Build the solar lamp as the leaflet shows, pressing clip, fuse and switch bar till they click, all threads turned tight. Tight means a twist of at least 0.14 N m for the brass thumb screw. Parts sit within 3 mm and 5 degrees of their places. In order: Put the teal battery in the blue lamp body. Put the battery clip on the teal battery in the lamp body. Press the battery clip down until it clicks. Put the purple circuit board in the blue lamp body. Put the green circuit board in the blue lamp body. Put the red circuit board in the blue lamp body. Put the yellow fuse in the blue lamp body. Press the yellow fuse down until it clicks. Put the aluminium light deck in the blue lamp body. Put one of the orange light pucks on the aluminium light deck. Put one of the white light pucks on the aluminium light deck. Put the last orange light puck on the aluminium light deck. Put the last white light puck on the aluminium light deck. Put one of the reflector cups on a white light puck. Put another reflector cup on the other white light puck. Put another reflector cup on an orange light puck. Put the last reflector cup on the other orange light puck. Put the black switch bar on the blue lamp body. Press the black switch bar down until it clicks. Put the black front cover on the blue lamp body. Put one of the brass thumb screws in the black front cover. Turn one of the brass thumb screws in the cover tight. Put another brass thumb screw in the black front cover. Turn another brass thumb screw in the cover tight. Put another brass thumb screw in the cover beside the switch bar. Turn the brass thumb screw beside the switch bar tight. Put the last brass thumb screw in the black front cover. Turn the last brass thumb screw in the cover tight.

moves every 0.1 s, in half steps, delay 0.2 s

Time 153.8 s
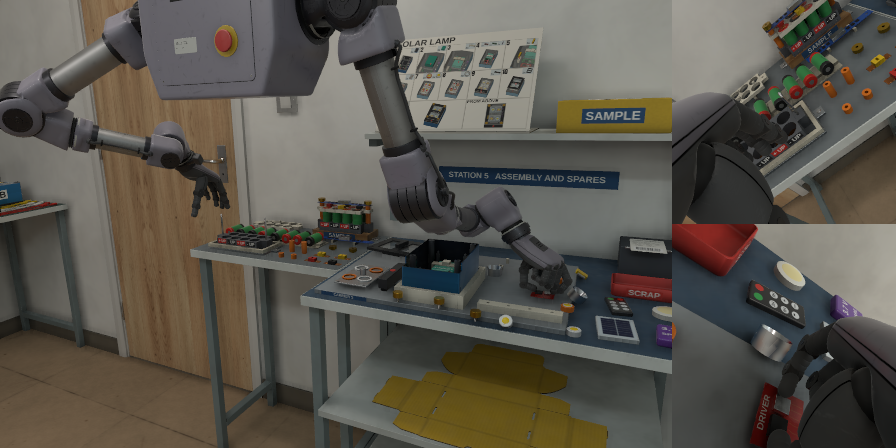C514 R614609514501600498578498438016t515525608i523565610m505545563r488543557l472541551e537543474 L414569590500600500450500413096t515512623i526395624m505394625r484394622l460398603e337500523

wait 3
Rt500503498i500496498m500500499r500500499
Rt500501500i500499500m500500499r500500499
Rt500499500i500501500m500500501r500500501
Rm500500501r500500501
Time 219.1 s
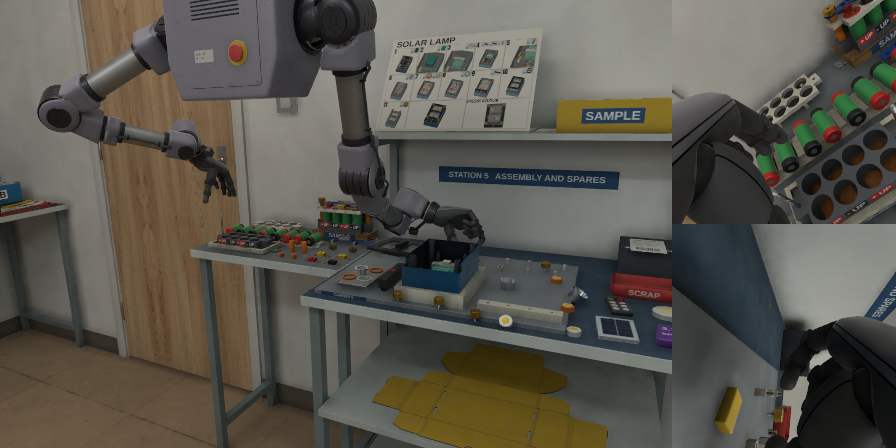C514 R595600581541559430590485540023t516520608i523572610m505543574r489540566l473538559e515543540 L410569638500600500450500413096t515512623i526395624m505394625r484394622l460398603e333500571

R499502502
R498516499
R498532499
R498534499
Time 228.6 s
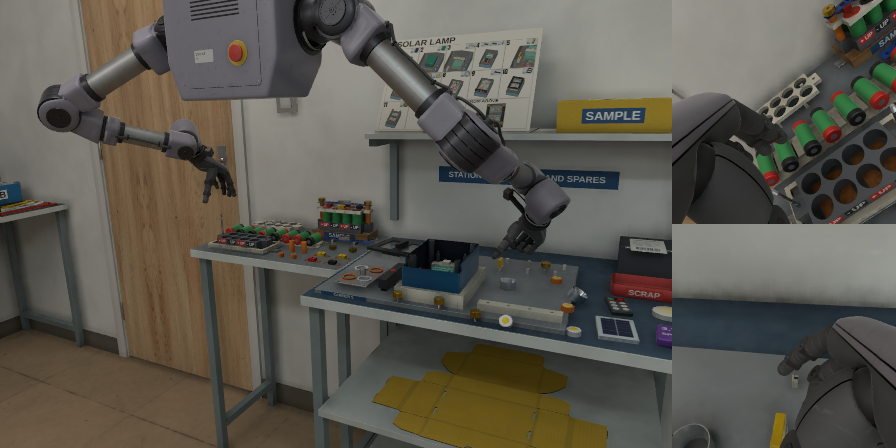C514 R607598561449581528560511579064t515494624i526601625m505544574r489540566l473537559e561521482 L410569638500600500450500413096t515512623i526395624m505394625r484394622l460398603e333500571

hold
hold
R500492500t500507502i500498501
R499484502t500511501i500495501
Rt500513501i499492501
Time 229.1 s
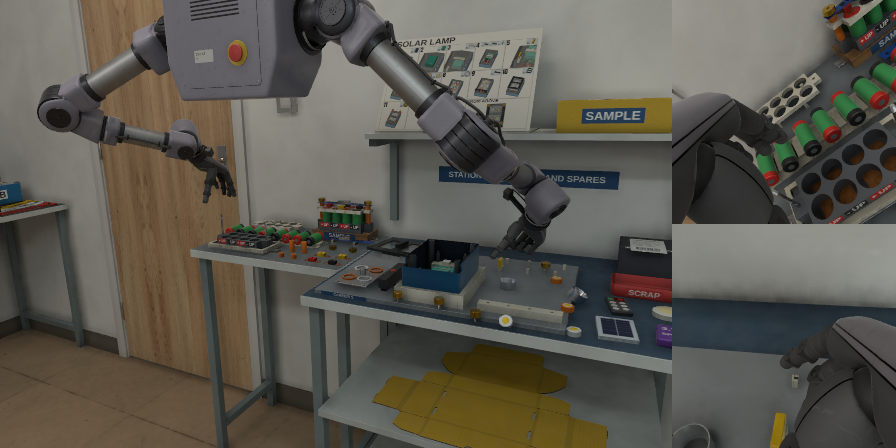C514 R607598561449581528560511579071t515488623i526605625m505544574r489540566l473537559e561520482 L410569638500600500450500413096t515512623i526395624m505394625r484394622l460398603e333500571

R500496500t500512500i499491500
Rt500511500i499490500
Rt500511500i499490500
Rt500512500i499489500
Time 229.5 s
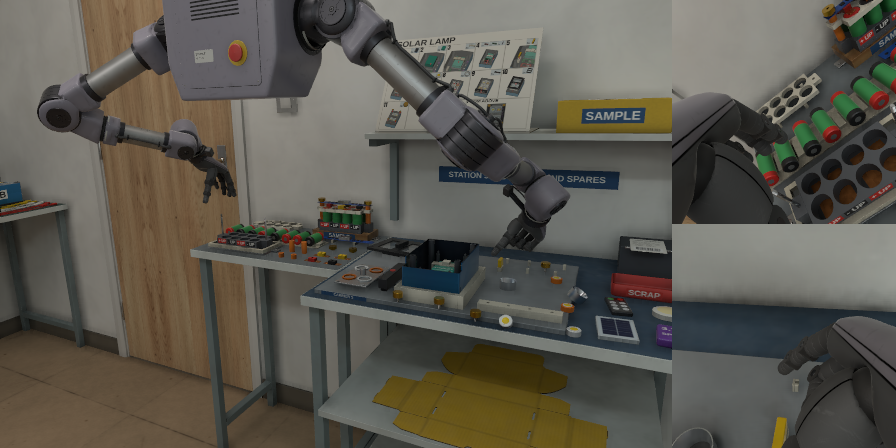C514 R606596561449581528560511579052t515503624i525595626m505544574r489540566l473537559e561519481 L410569638500600500450500413096t515512623i526395624m505394625r484394622l460398603e333500571

Rt500511500i499489500
R503498499t500503500i499489500
Rt500502500i500495500
Ri500495500
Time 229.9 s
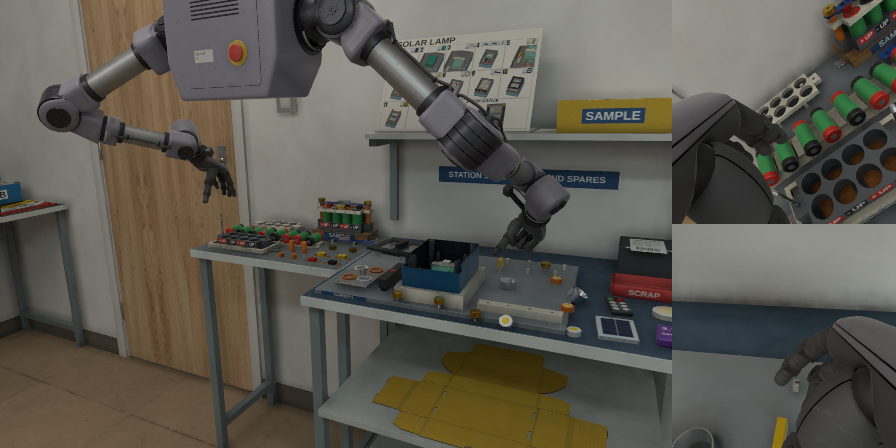C514 R606596561449581528560511579032t515516624i524581626m505544574r489540566l473537559e561519481 L410569638500600500450500413096t515512623i526395624m505394625r484394622l460398603e333500571

Ri500497500
Rt500503500i500497500
Rt500503499i500495499m500500499
Rt500502500i500499500m500500501 B495499500
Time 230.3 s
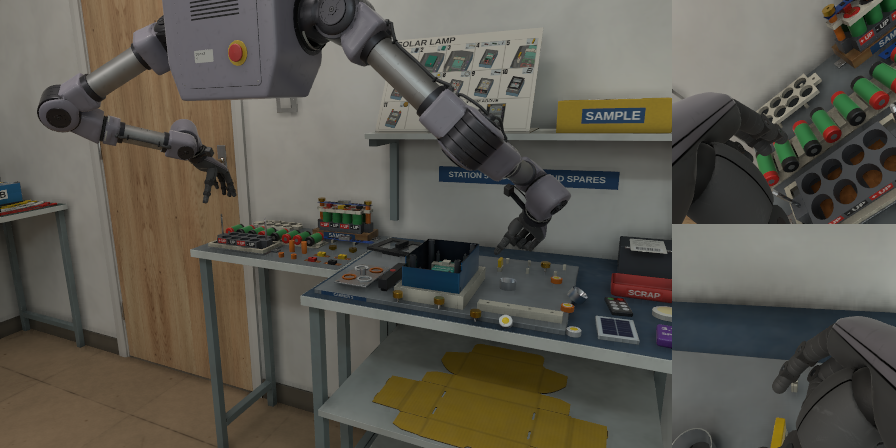C514 R607596561449581528560511579027t515517624i523575626m505544574r489540566l473537559e561519481 L410569638500600500450500413096t515512623i526395624m505394625r484394622l460398603e333500571

Rm500500501 B483499500
Rm500500501 B467499500
B457499501
B458499501
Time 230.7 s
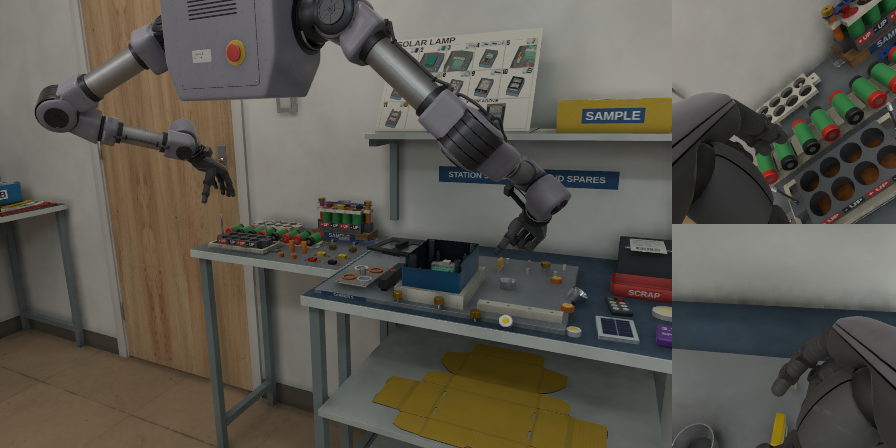C514 R604596556449581528560510579025t515519624i523574626m505544575r489540566l473537559e559519475 L408569633500600500450500413096t515512623i526395624m505394625r484394622l460398603e330500565

B468499500
hold
hold
hold
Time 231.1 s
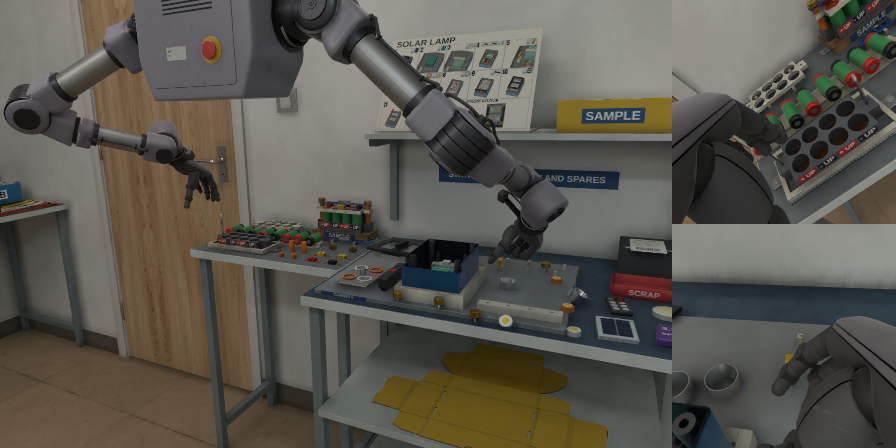C514 R597596543449581528560511579025t515519624i523574626m505544575r489540566l473537559e552519463 L400569619500600500450500413096t515512623i526395624m505394625r484394622l460398603e324500553

hold
hold
hold
hold
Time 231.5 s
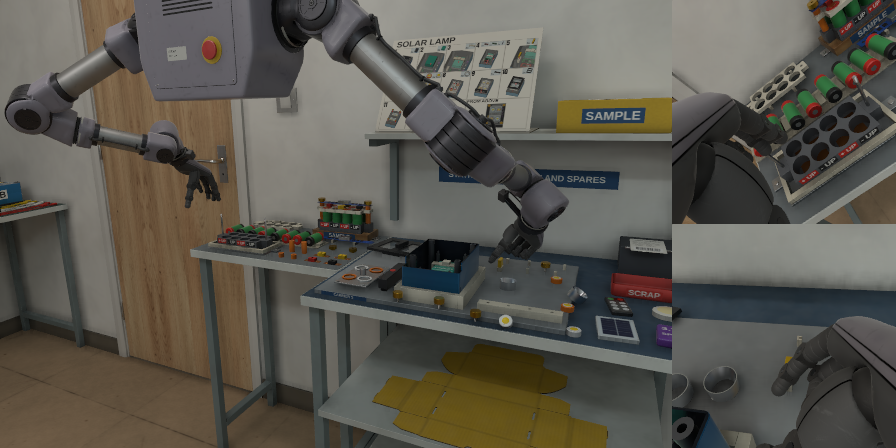C514 R598596544449581528560511579025t515519624i523574626m505544575r489540566l473537559e553519464 L401569621500600500450500413096t515512623i526395624m505394625r484394622l460398603e324500554

hold
R503500504499500497500
R516498530496500489500
R530494561494500481500
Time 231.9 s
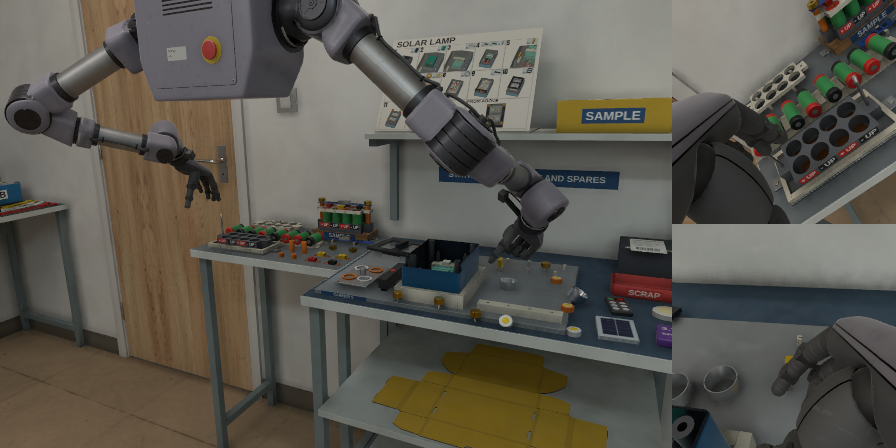C514 R598596544450582528560510579025t515519624i523574626m505544575r489540566l473537559e553519464 L401569621500600500450500413096t515512623i526395624m505394625r484394622l460398603e324500554

R539492579492500476500
R538492577490502475500
R526496548493502483500
hold
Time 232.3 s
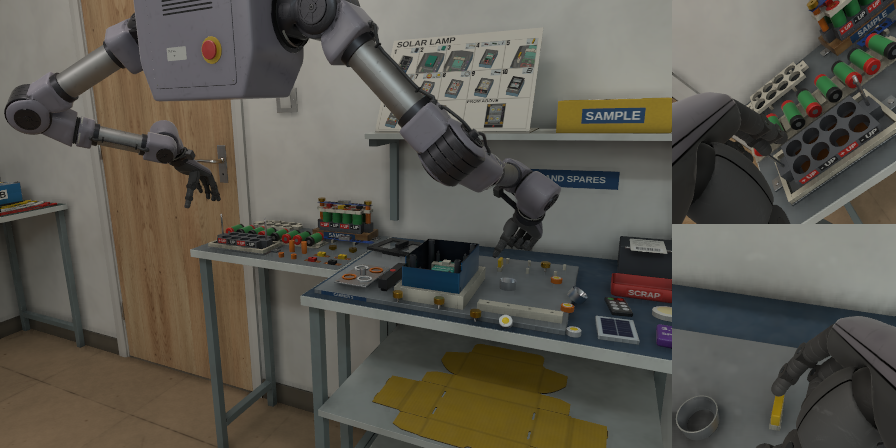C514 R606595558462590523562506579025t515519624i523574626m505544575r489540566l473537559e550526476 L401569621500600500450500413096t515512623i526395624m505394625r484394622l460398603e324500554

hold
R499500497
hold
hold
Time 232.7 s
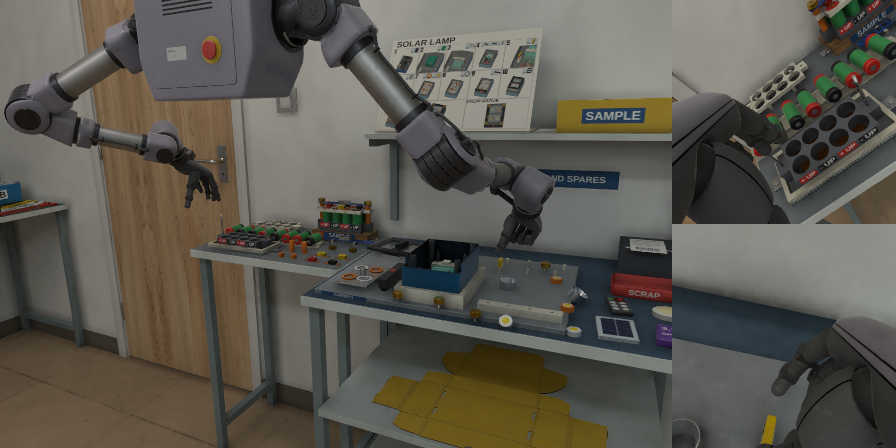C514 R607595560465591522562505578025t515519624i523574626m505544575r489540566l473537559e550528479 L401569621500600500450500413096t515512623i526395624m505394625r484394622l460398603e324500554

R500500500
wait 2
R500524500
R500544500
R499546502501500503500
R499534502
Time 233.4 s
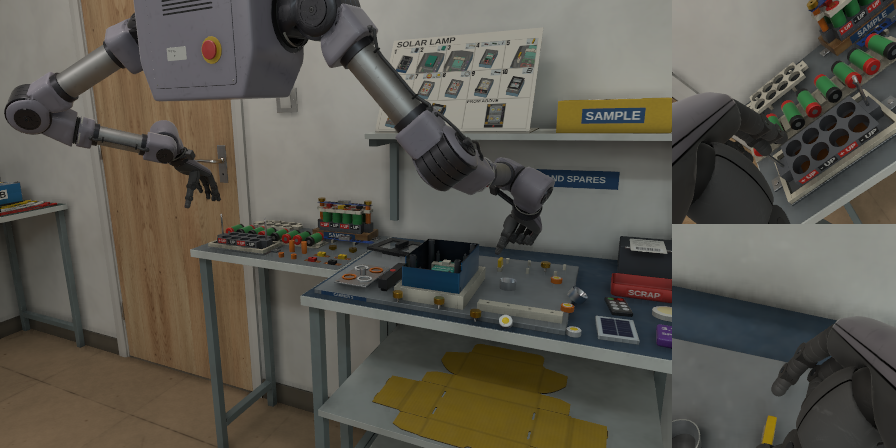C514 R607598560465591522562505578025t515519624i523574626m505544575r489540566l473537559e549529482 L401569621500600500450500413096t515512623i526395624m505394625r484394622l460398603e324500554

R502518501
R500508500
hold
Rt500502500i500498500
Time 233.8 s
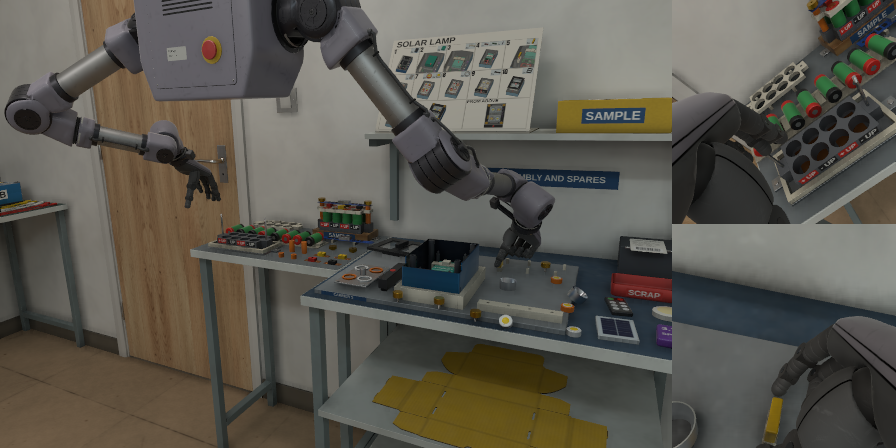C514 R607604560464590523562505578025t515519624i523574626m505544575r489540566l473537559e549530485 L401569621500600500450500413096t515512623i526395624m505394625r484394622l460398603e324500554

Rt500505500i500494500
hold
Rt499505500i499494500
Rt499504500i499494500
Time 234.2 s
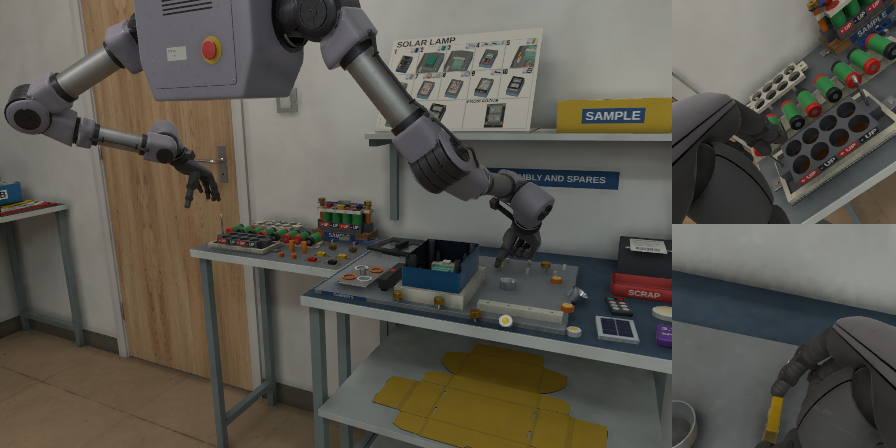C514 R607604560464591522562505578019t515522624i522569626m505544575r489540566l473537559e549530485 L401569621500600500450500413096t515512623i526395624m505394625r484394622l460398603e324500554

Rt500504500i500494500
Rt500501500i500499500
Rt501507498i499492497m500500498
Rt502515496i499484494m500500497r500500497l500500498
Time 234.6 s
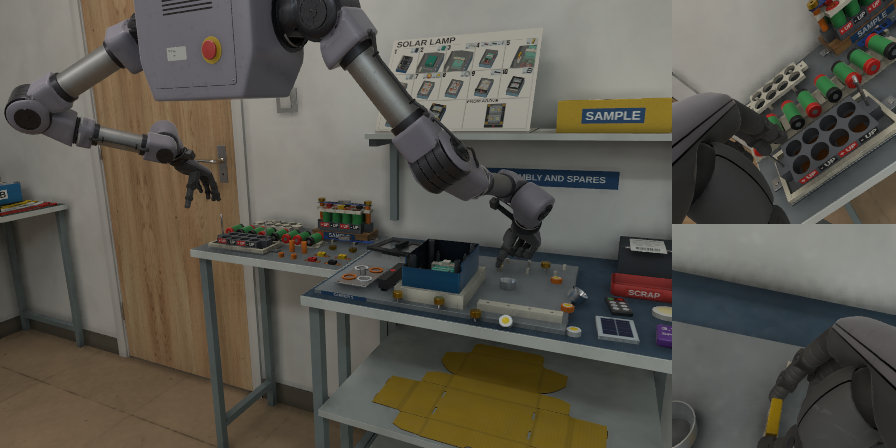C514 R607604560464591523562505578015t515525625i522566626m505544575r489540566l473537559e549530485 L401569621500600500450500413096t515512623i526395624m505394625r484394622l460398603e324500554

Rt502522493i498478491m500500497
Ri498480492m500500497r500500497l500500497
Rt503521494m500500497r500500497
Ri498480492m500500497l500500498
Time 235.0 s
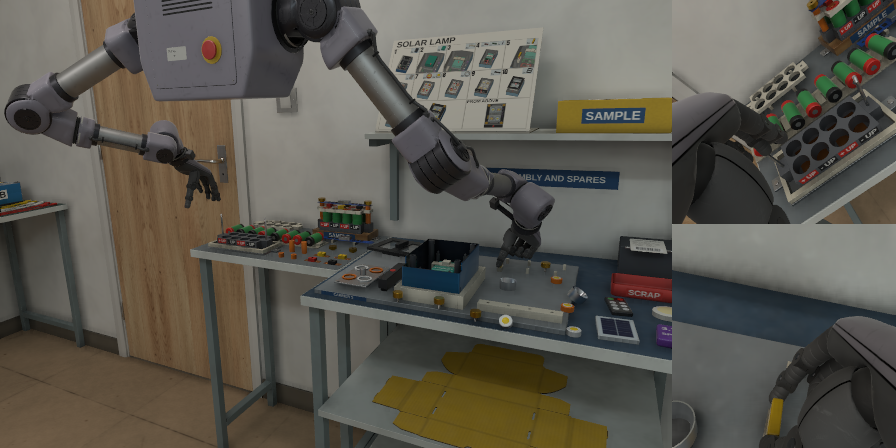C514 R607604560464591523562505578012t513527624i522564625m505544572r489540563l473537557e549530485 L401569621500600500450500413096t515512623i526395624m505394625r484394622l460398603e324500554

Rm500500497r500500497l500500498
hold
R500496500t505521494m500500497r500501497l500501498
R500474500
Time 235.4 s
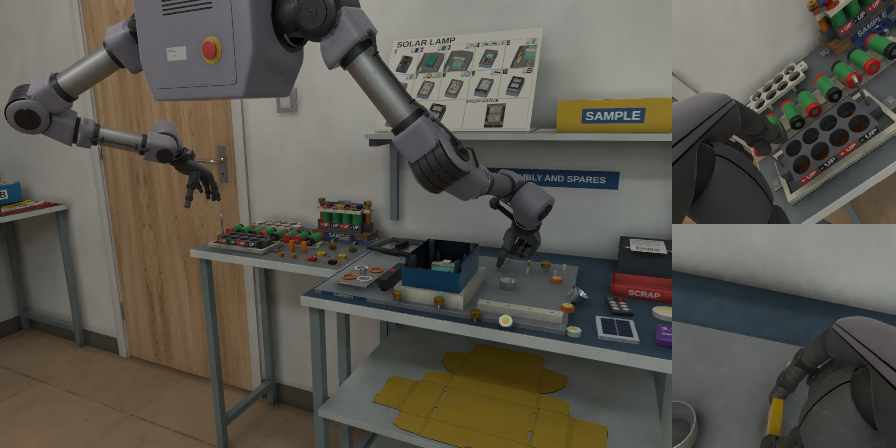C514 R607604560464591522562505578012t513527624i522564625m505544568r489540560l473537555e549530485 L401569621500600500450500413096t515512623i526395624m505394625r484394622l460398603e324500554

R498448499m500500497r500501498l500501498
R488432492
R470434483m500501497r500501499l500501498
R443436475500500500500
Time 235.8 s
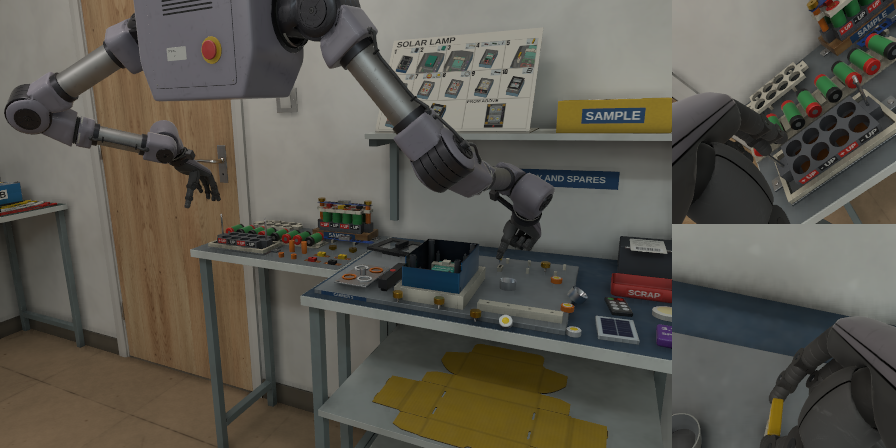C514 R606595560464591522562505578012t513527624i522564625m505544565r488541557l473539553e550528478 L401569621500600500450500413096t515512623i526395624m505394625r484394622l460398603e324500554

R423442467
R411444463r500501499l500501499
R408450462
R404468460500498500500
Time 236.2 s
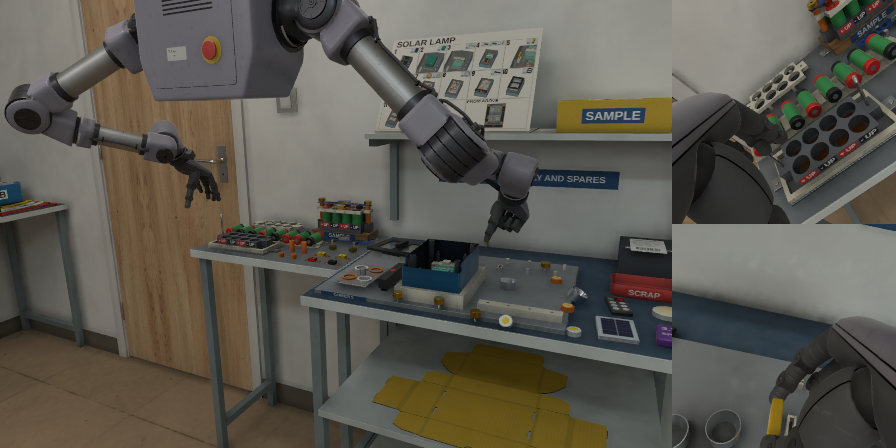C514 R592582554465591522562505578013t513527624i522564625m505545563r488542556l472539551e549518458 L401569621500600500450500413096t515512623i526395624m505394625r484394622l460398603e324499554

R397488456
R395506455
R395514455
R399518457
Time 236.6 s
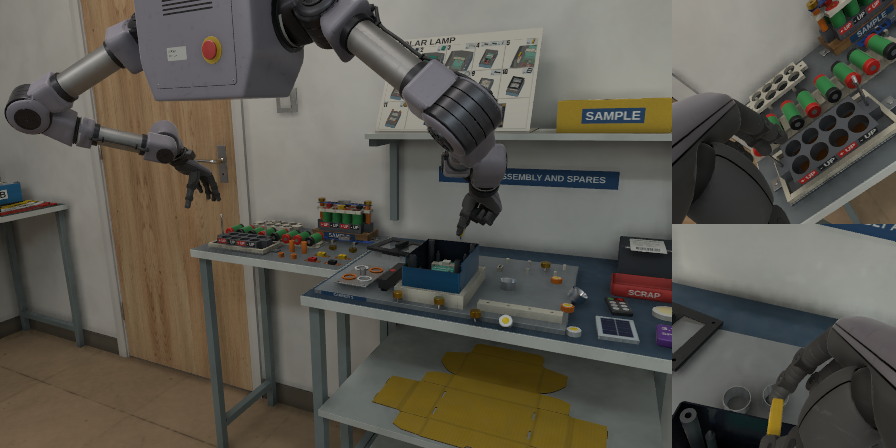C514 R572579545466591522562505578013t513527624i522564625m505545563r488543556l472540551e546507442 L401569621500600500450500413096t515512623i526395624m505394625r484394622l460398603e324499554

R403524457
R430538470500500500500
R456554481
R480562495
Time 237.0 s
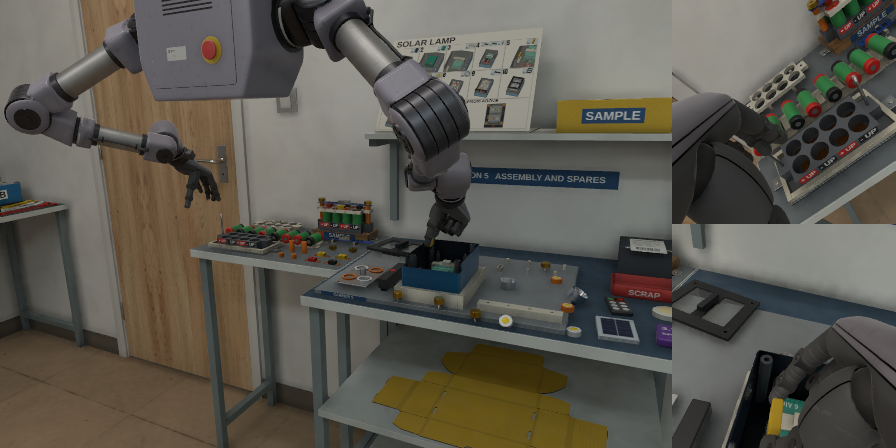C514 R553584536466591522562505578013t513527624i522564625m505545563r488543556l472540551e529511434 L401569621500600500450500413096t515512623i526395624m505394625r484394622l460398603e324500554

R495562497t506521494
R500538500
hold
hold
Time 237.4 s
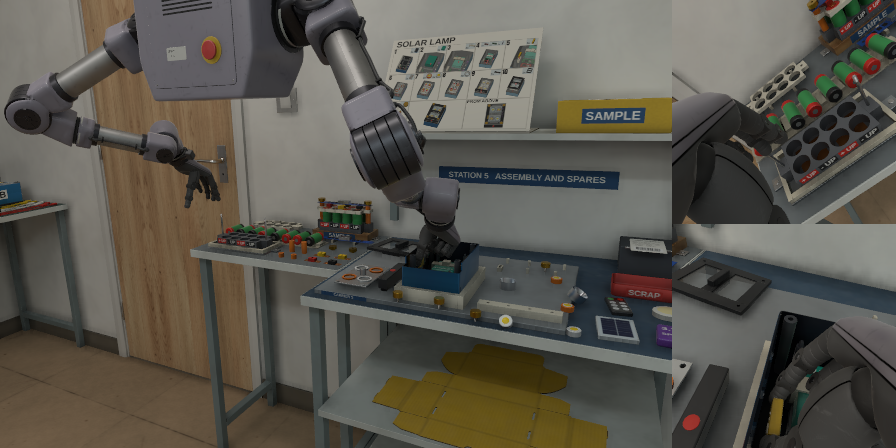C514 R550595536465591522562505578013t515526624i522564625m505545563r488543556l472540551e518520438 L401569621500600500450500413096t515512623i526395624m505394625r484394622l460398603e324500554

hold
R502500501
R503504499500502500500
R504506497498502499500
hold
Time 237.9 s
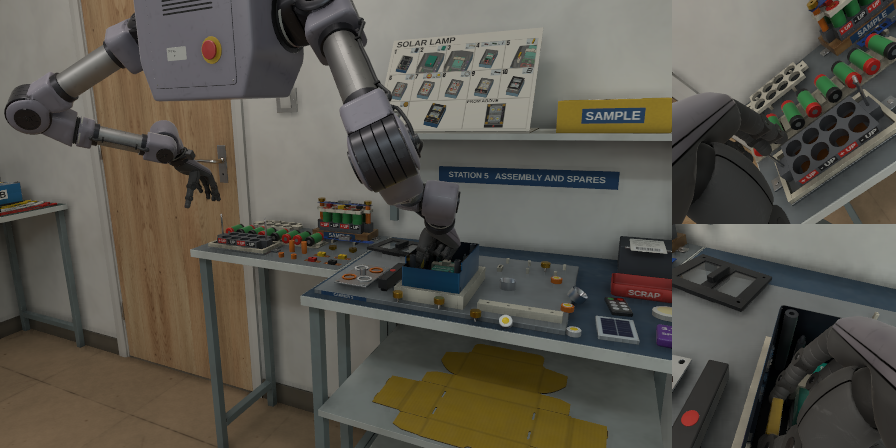C514 R550595536465591522562505578013t515526624i522564625m505545563r488543556l472540551e517521438 L401569621500600500450500413096t515512623i526395624m505394625r484394622l460398603e324500554

R502502501
R502504501
R500508500
R500510500
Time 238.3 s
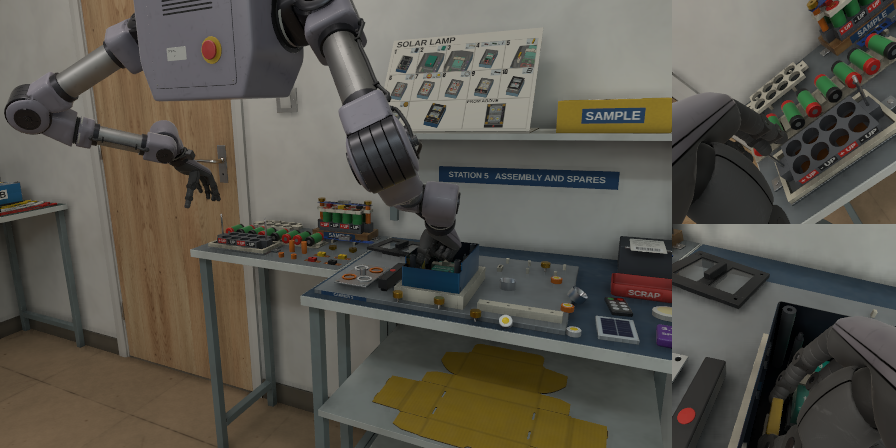C514 R551596535466592521563505578013t515526624i522564625m505545563r488543556l472540551e517521439 L401569621500600500450500413096t515512623i526395624m505394625r484394622l460398603e324500554

R500510500
R500512500
R500498500
Rt502521493
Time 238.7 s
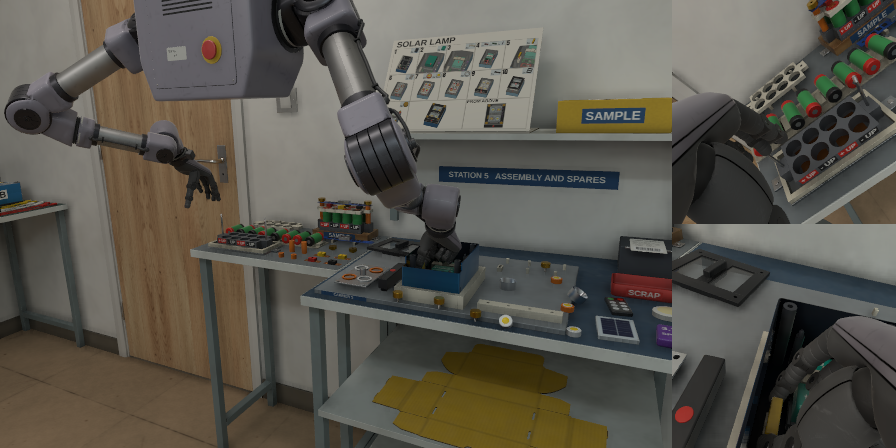C514 R551598536466592522563505578013t516526624i522564625m505545563r488543556l472540551e516522439 L401569621500600500450500413096t515512623i526395624m505394625r484394622l460398603e324500554

hold
hold
hold
hold
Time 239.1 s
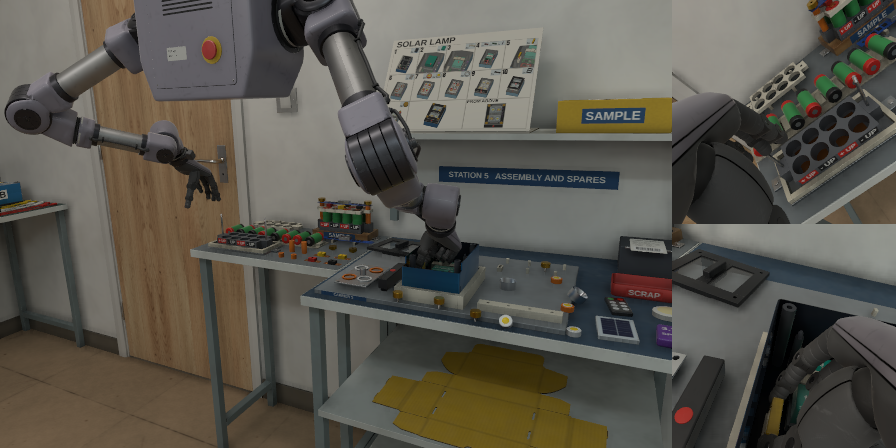C514 R551597536466592521563505578013t515526624i522564625m505545563r488543556l472540551e517522439 L401569621500600500450500413096t515512623i526395624m505394625r484394622l460398603e324500554

R498502499t504528490i498474489
R498506499t505530489i498472488
R498508499t505530489
R501508498i498471487
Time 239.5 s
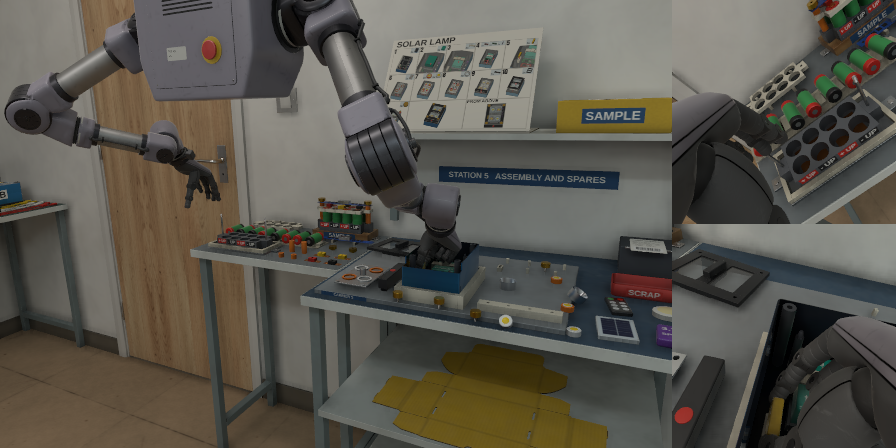C514 R551597536466592521563505578012t514527624i522564625m505545563r488543556l472540551e516522439 L401569621500600500450500413096t515512623i526395624m505394625r484394622l460398603e324500554

R500510500
R500512500
R499510502
hold
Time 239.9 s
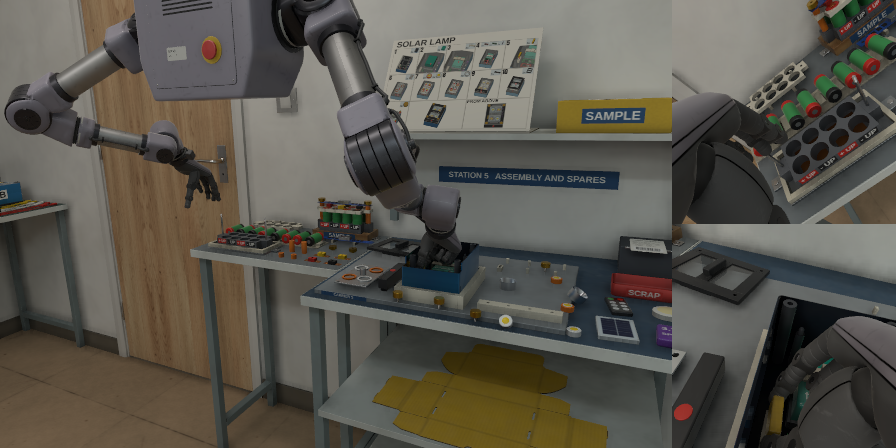C514 R551599535466592521563505578012t513527624i522563625m505545563r488543556l472540551e516523440 L401569621500600500450500413096t515512623i526395624m505394625r484394622l460398603e324500554

hold
R498502499
hold
Rt505519495i499482494
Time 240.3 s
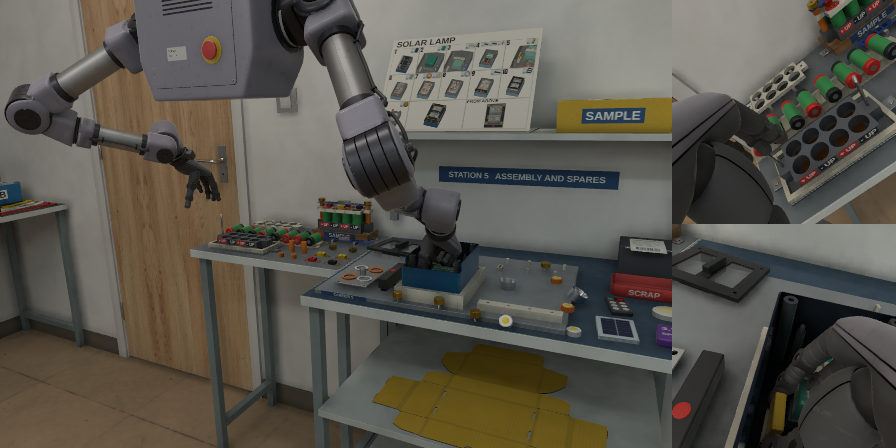C514 R551599536466592521563505578012t513527624i522563625m505545563r488543556l472540551e515523440 L401569621500600500450500413096t515512623i526395624m505394625r484394622l460398603e324500554

Rt501503499i500497499
Rt500499500i500501500
hold
R500500500t500499500
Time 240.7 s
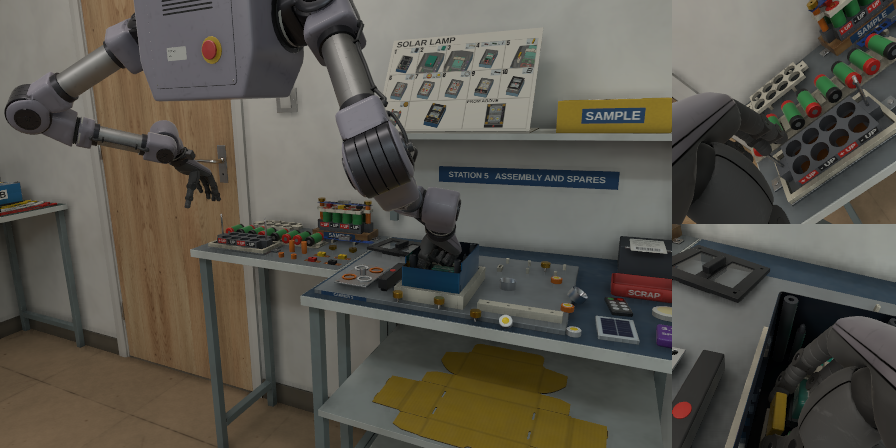C514 R551599536466592521563505578014t513526624i522565626m505545563r488543556l472540551e515523440 L401569621500600500450500413096t515512623i526395624m505394625r484394622l460398603e324500554

Ri500500499
Rt500496500i500503500
Rt501496500i500505500m500499505r500498504l500499503
Rt502496500i500505500m500499506r500497506l501498505
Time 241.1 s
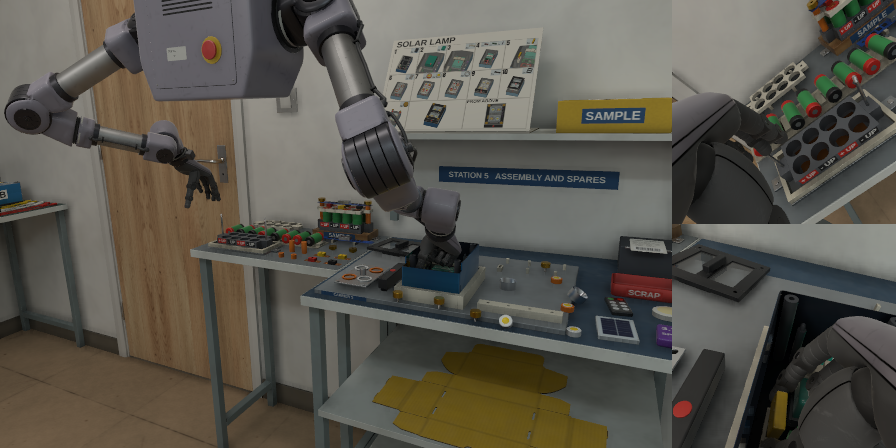C514 R551600535466592521563505578016t513524624i522566625m505545563r488543556l472540551e515523440 L401569621500600500450500413096t515512623i526395624m505394625r484394622l460398603e324500554

Ri500503500m500500506r500497507l501498506
Rt502498501m500500506r500499506l500499505
Rm500500505r500500504l500499504
R500494500t501499501m500500504r500501503
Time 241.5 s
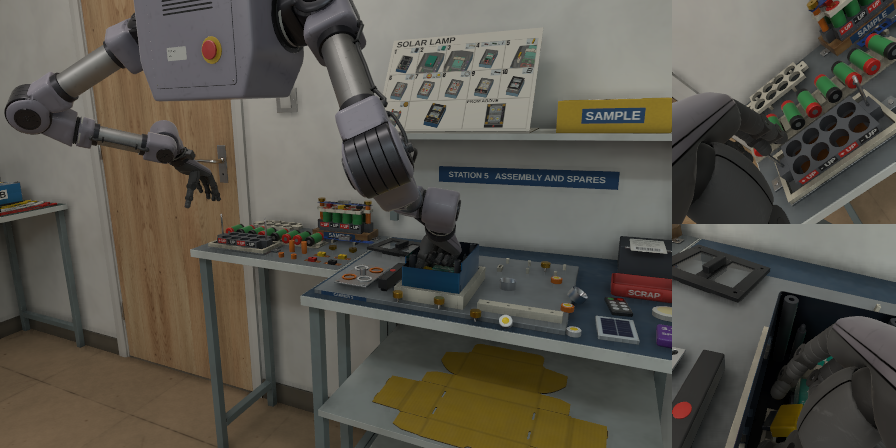C514 R551599536466592521563505578021t515522624i523571625m505544569r489540562l473538556e515523440 L401569621500600500450500413096t515512623i526395624m505394625r484394622l460398603e324500554

R500486500
R503478499t501500500m500500501r500500501
R503476499t500501500
R503478499492498498500
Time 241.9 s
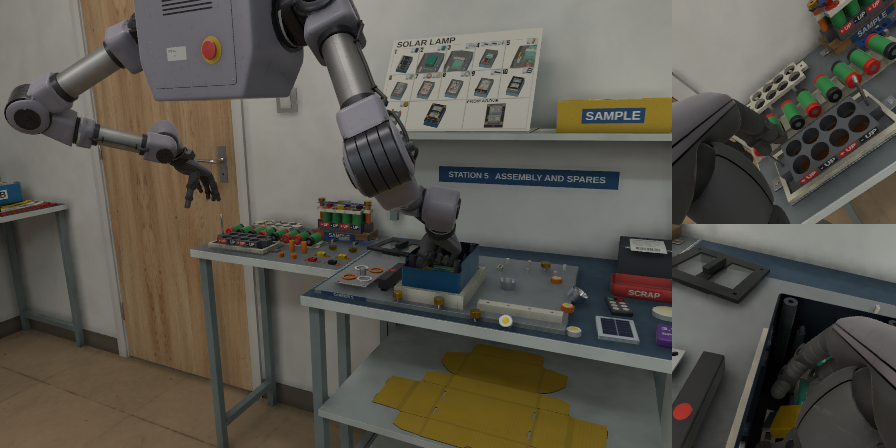C514 R551598536466592521563505578022t516521625i523571625m505544573r489540566l473537559e517522439 L401569621500600500450500413096t515512623i526395624m505394625r484394622l460398603e324500554

R502482501483496494500t499501500
R504488502477492489500t499501500
R503492504471490486500
R503496504469488485500
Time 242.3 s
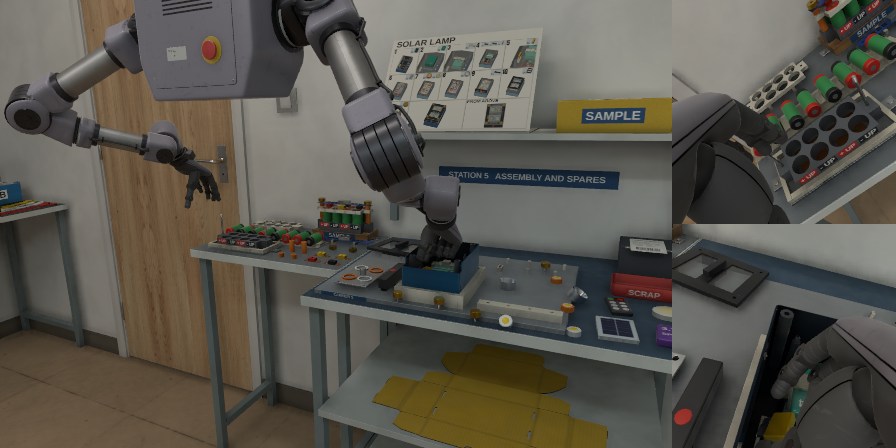C514 R552594535468594514561509578021t516522625i523571625m505544574r489540566l473537559e518522440 L401569621500600500450500413096t515512623i526395624m505394625r484394622l460398603e324500554

R500496504469488487500
R500498504467488486500
R500498504467490486500
R500498504468488484500
